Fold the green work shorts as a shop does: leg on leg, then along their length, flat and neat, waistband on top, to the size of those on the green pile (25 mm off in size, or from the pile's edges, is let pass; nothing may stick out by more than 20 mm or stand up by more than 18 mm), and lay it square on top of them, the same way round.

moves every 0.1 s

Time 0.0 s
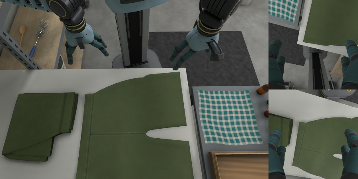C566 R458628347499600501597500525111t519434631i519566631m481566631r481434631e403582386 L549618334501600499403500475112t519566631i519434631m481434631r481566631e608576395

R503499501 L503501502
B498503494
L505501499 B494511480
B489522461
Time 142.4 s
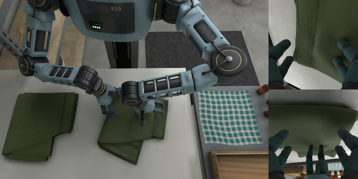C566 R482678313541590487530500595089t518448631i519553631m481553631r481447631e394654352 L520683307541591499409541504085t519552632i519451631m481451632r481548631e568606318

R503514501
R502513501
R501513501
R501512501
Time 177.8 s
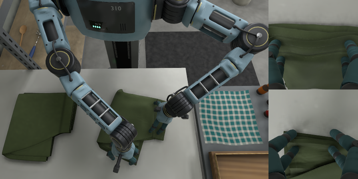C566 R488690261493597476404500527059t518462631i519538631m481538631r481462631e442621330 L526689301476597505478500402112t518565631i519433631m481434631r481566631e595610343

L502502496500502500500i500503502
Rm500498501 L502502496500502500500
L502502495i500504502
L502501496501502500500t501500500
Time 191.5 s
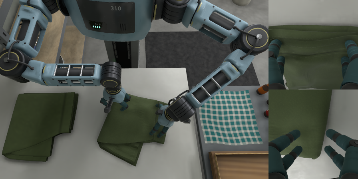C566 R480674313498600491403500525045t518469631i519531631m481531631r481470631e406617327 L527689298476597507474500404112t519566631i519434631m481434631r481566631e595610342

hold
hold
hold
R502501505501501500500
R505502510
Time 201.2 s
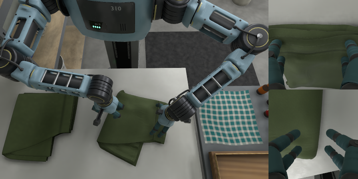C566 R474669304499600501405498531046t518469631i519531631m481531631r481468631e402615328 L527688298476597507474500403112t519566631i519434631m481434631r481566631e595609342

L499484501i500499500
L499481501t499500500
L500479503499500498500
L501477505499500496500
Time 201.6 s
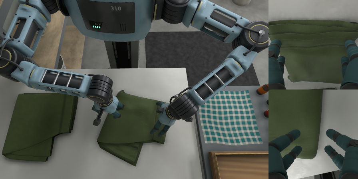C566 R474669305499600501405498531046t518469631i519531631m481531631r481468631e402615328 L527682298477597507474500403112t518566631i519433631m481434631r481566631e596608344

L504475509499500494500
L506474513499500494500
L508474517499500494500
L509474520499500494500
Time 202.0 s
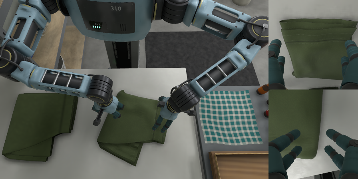C566 R474669305499600501405498531046t518469631i519531631m481531631r481468631e402615328 L530673302483598504474500403112t518566631i519433631m481434631r481566631e598606347

L510475521499501495500
L511476521499500495500
L510479520499500496500
L509482518500500496500
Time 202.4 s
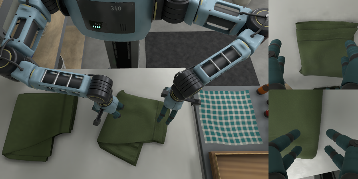C566 R474669305499600501405498531046t518469631i519531631m481531631r481468631e402615328 L534665308488599502474499403112t518566631i519433631m481434631r481566631e601604353

L505488512
hold
L500498503
hold
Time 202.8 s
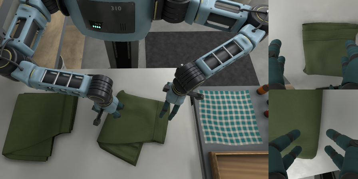C566 R474669305499600501405498531046t518469631i519531631m481531631r481468631e402615328 L536663311490600503474500403112t518566631i519433631m481434631r481566631e602604356

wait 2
R499500501
L499498501
Re500499500 L499496501e500495499
Re500498501 L499494501e500492499
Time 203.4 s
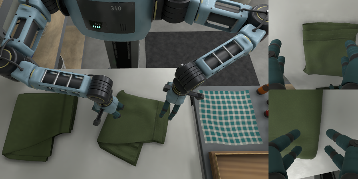C566 R474669304499600501405498531046t518469631i519531631m481531631r481468631e402615328 L536662311490600503474500403112t518566631i519433631m481434631r481566631e602604356

L499491501e500490499
R499500501e500495501 L499490501e500489499
Re500493501 L499487501e500488499
Re500492501 L499485501e500486499
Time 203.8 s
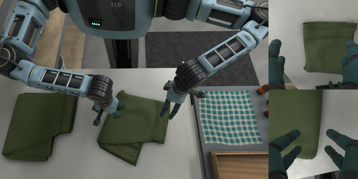C566 R474669304499600501405498531046t518469631i519531631m481531631r481468631e402613328 L536658311490599503474500403112t518566631i519433631m481434631r481566631e602600356

Re501491501 L499483501e500484499
Re501490502 L499482501e500482499
Re501489502 L499480501e500480499
Re501488502 L499478501e500478499
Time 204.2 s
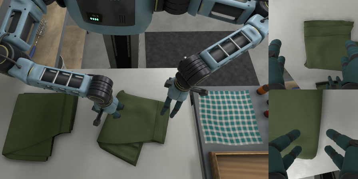C566 R474669304499600501405498531046t518469631i519531631m481531631r481468631e403610329 L536652311490599503474500403112t518566631i519433631m481434631r481566631e602594356

Re501487502 L499477501e500476499
R499500501e502486502 L499475501e500475499
Re502485502 L499474501e500474499
Re502486503 L499472501e500475499
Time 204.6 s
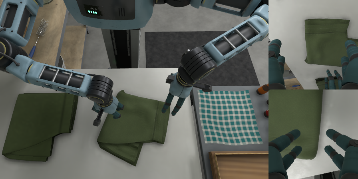C566 R474669304499600501405498531046t518469631i519531631m481531631r481468631e403605329 L535644311490599503474500403112t518566631i519433631m481434631r481566631e602586356

Re503486503 L499471501e500474499
Re503485503 L499471501e500473499
Re504485503 L500470501e500473500
Re504485503 L499470501e500473500
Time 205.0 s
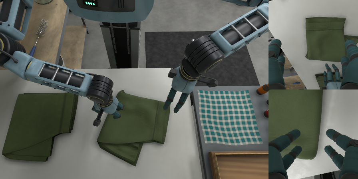C566 R474669304498600501405498531046t518469631i519531631m481531631r481468631e404600330 L536634311490599503474500403112t518566631i519433631m481434631r481566631e602577356

Re504486503 L499471502e500474499
Re504486503 L499474502e500475499
Re504487504 L499475501e500476499
Re505486504 L499475501e500475499
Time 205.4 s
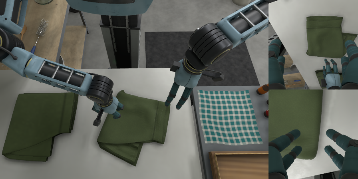C566 R474670304499600501405498531046t518469631i519531631m481531631r481468631e406596331 L536625311490599503474500403112t518566631i519433631m481434631r481566631e602569356

Re506485504 L499474501e500474499
Re506485504 L499473501e500473499
Re506485504 L499473501e500474499
Re507486504 L499474501e500475499
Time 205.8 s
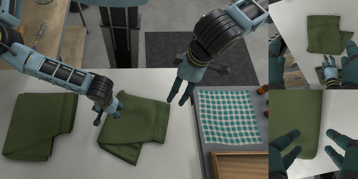C566 R474670305499600502405498531046t518469631i519531631m481531631r481468631e408591332 L536617311490599503474500403112t518566631i519433631m481434631r481566631e602560356

Re507486504 L499475501e500475499
Re507486505 L499476501e500476499
Re508485505 L499476501e500475499
Re509485505 L499476502e500474499
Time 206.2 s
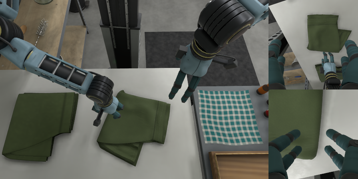C566 R474670304499600502405498531046t518469631i519531631m481531631r481468631e410586334 L536609311490599503474500403112t518566631i519433631m481434631r481566631e602552356

R499499501e509485506 L499477502e500474499
Re509486506 L499479502e500475499
Re508487505 L499481501e500479499
Re507489504 L499483501e500482499
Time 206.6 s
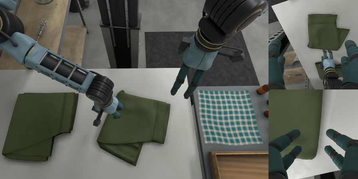C566 R474670304499600501405498531046t518469631i519531631m481531631r481468631e413581335 L536602311490599503474500403112t518566631i519433631m481434631r481566631e602544356

Re506491504 L499484501e500485499
R500498501e505493504 L499486501e500487499
Re505494503 L499488501e500489499
L499491501e500491499
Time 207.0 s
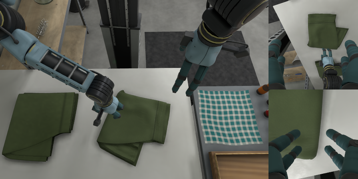C566 R474669304499600501405498531046t518469631i519531631m481531631r481468631e415579337 L536598311490599503474500403112t518566631i519433631m481434631r481566631e602539356

L499493502
L499495502
hold
hold
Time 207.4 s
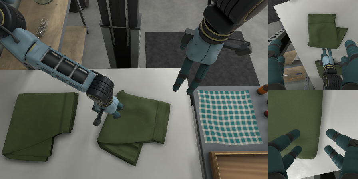C566 R474669304499600501405498531046t518469631i519531631m481531631r481468631e416578337 L536596311490600503474500403112t518566631i519433631m481434631r481566631e602538356

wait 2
R498499501
R498499501500501499500 B500500502
R497499501 B500500504
R496499502500501500500 B500499505
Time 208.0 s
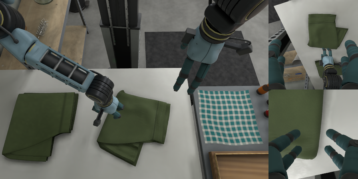C566 R475669304499600501405499531046t518469631i519531631m481531631r481468631e416578337 L536596311490599503474500403112t518566631i519433631m481434631r481566631e602538356

R495499502500501500500 B500499506
R493499501500502500500 B500499508
R492499501500503500500 L498499501 B500499510
R492499501500503500500 B500499511
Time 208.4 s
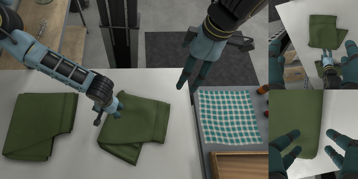C566 R475669304499600501405499531046t518469631i519531631m481531631r481468631e415578335 L538596313490599503477500403112t518566631i519433631m481434631r481566631e603538359

R491499501500503500500 B500499512
R490499501500503500500 B500498513
R488499501500503500500 B499498515
R487499501500504500500 B499498516
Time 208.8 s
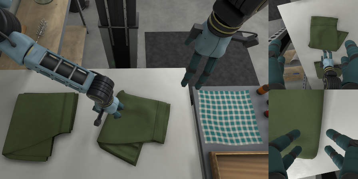C566 R475669304499600501405499530046t518469631i519531631m481531631r481468631e414577333 L541596315490599502481500402112t518566631i519433631m481434631r481566631e603538364

R487500501500504500500 B500498517
R487500501500505500500 B500498518
R486500501500505500500 B500498519
R485499501500505500500 B500498520
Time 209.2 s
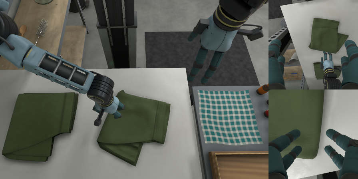C566 R475669304499600501405499531046t518469631i519531631m481531631r481468631e413577330 L545596319490599502486500401112t518566631i519433631m481434631r481566631e605538371

R484499501500505500500 B500497521
R483499501500505500500 B499497522
R482500501500505500500 B499497523
R482499502500506500500 B500498524
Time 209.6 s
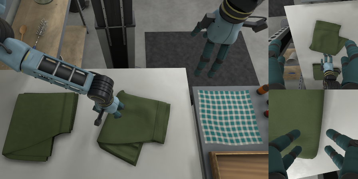C566 R475669305499600501405499530046t518469631i519531631m481531631r481468631e412577326 L549596324490599501493500400112t518566631i519433631m481434631r481566631e605538379

R482500501500506500500 B500498524
R483500501500506500500 B500497524
R482500500500506500500 B500497525
R481499501500506500500 B500497526
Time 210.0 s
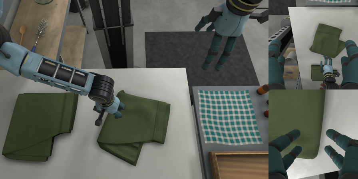C566 R475669304499600501405499530046t518469631i519531631m481531631r481468631e412576322 L554596329490599500500500400112t518566631i519433631m481434631r481566631e606538388

R480499501500506500500 B499497526
R481499501500506500500 B499497525
R481499501500506500500 B500497525
R481500501500506500500 B500497525
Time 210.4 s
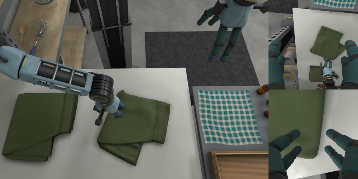C566 R476669305499600501404499530046t518469631i519531631m481531631r481468631e411576318 L558596335490599499507500400112t518566631i519433631m481434631r481566631e605538398

R481500500500506500500 B500497526
R481500500500507500500 B500497526
R481499501500506500500 B500497525
R481500501500506500500 B499497524
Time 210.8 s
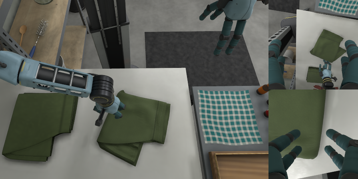C566 R476669304499600501404499529046t518469631i519531631m481531631r481468631e411575313 L561596341490599499515500401112t518566631i519433631m481434631r481566631e604538407

R481500501500506500500 B499497524
R482500501500506500500 B500497524
R483499501500506500500 B500498523
R484500500500505500500 B500498522
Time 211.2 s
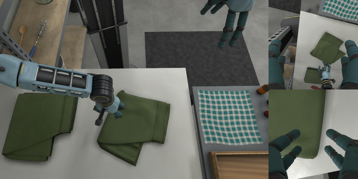C566 R476669305499600501404499530046t518469631i519531631m481531631r481468631e411574309 L564596347490600498522500402112t518566631i519433631m481434631r481566631e603538416

R484500500500505500500 B500498521
R484500501500505500500 B500497520
R484499501500505500500 B499498519
R485499501500505500500 B499498519
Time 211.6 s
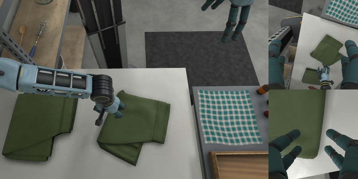C566 R476669305499600501404499529046t518469631i519531631m481531631r481468631e411573306 L567596352490600498527500404112t518566631i519433631m481434631r481566631e601538424

R486499501500504500500 B500498518
R488500500500504500500 B500498516
R489500499501504500500 B500498515
R490500500500504500500 B500498514
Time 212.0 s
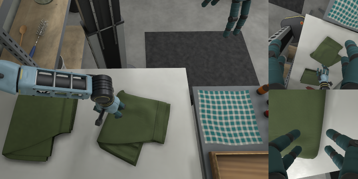C566 R476669304499600501404499530046t518469631i519531631m481531631r481468631e411573303 L568596356490599497532500405112t518566631i519433631m481434631r481566631e599538430

R490499501500503500500 B500498512
R491500501500502500500 B500499510
R491500500500502500500 B500499510
R493500500500502500500 B500499509
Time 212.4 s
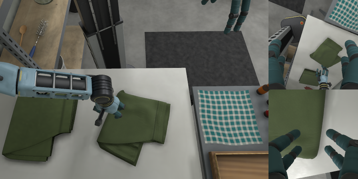C566 R475669304499600501404499529046t518469631i519531631m481531631r481468631e412572301 L569596359491600497535500406112t518566631i519433631m481434631r481566631e597538434

R495500501500502500500 B500499507
R496500501 B500500505
R496500501500501500500 B500500503
B500500502
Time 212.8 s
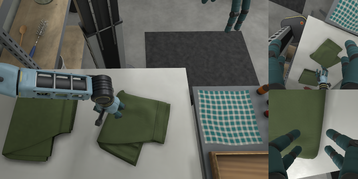C566 R476669304499600501405499530046t518469631i519531631m481531631r481468631e412572301 L570596360491600497536500407112t518566631i519433631m481434631r481566631e597538436

hold
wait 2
R499503501500500499500
R498506501499500498500
R498510501499500496500
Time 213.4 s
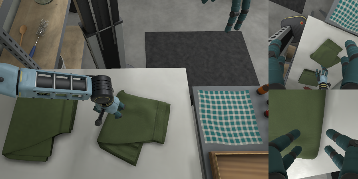C566 R475670305500600501404500530046t518469631i519531631m481531631r481468631e412572301 L570596361491600497536500407112t518566631i519433631m481434631r481566631e597538436

R497513500498501495500
R497515500498501494500
R497517500498501494500
R497517500498501494500
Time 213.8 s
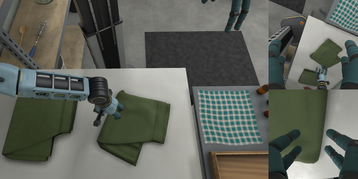C566 R475675304506600499405506531046t518469631i519531631m481531631r481468631e410574302 L570596361491600497536500407112t518566631i519433631m481434631r481566631e597538436

R497517500498501494500
R497517500498501494500
R497516501498501494500
R497513501498501495500
